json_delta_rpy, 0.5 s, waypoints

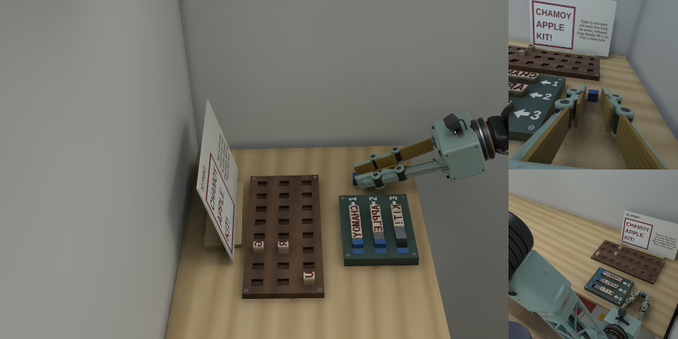R 785 511 904, 0 94 -34, 100 0 0, 30. Base. Camera -440 648 1850, 80 7 -60, 4 -100 -6

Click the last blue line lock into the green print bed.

{"arm": {"position": {"x": -0.2, "y": 1.3, "z": 6.3}, "rotation": {"roll": -3.5, "pitch": 0.3, "yaw": 0.0}}, "base": {"forward": -0.2, "left": 0.0, "turn_left": 0.0}}
